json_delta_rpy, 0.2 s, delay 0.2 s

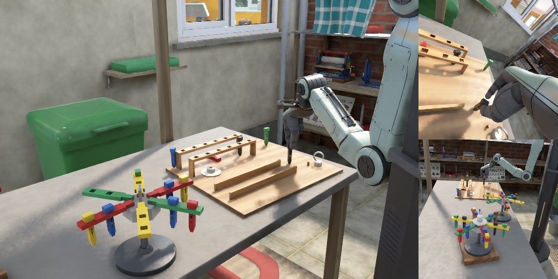R 557 92 96, 0 0 -100, 100 -5 0, 9, tips 20 36 149, 21 76 150, 8 52 89, -13 49 80. Base. Camera -681 539 582, 93 -11 -34, -13 -99 -2

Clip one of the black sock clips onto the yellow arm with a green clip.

{"arm": {"position": {"x": 0.0, "y": 0.1, "z": -0.5}, "grip": 0.00, "thumb": {"thumb_x": 0.1, "thumb_y": 2.0, "thumb_z": 0.0}, "index": {"index_x": 0.3, "index_y": -3.5, "index_z": 0.0}}}
